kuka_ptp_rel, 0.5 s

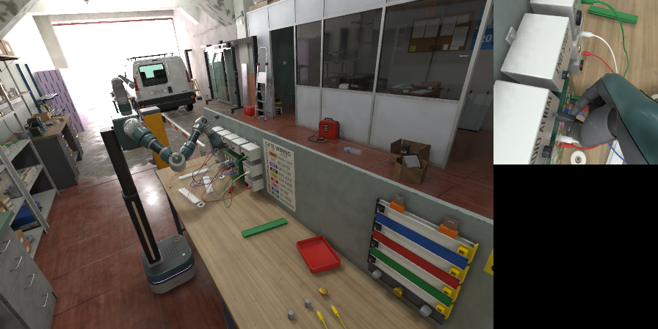R joints 35 44 -19 111 28 -109 132, 573 -311 1170, 57 27 -78, -10 -92 -39, 3, tips 15 34 124, 16 59 125, 7 45 63, -10 43 56, -22 42 51. Torso joints 887. Base. Camera -18 -1767 1763, 41 80 -44, 86 -50 -11

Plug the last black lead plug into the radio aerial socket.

PTP_REL {A1 0.71, A2 -0.42, A3 -0.38, A4 -1.10, A5 -0.30, A6 0.30, A7 -0.43}
GRIP(0.0)
SET_thumb({thumb_x 0.8, thumb_y 3.8, thumb_z -1.3})
SET_index({index_x 0.5, index_y -2.8, index_z -1.6})
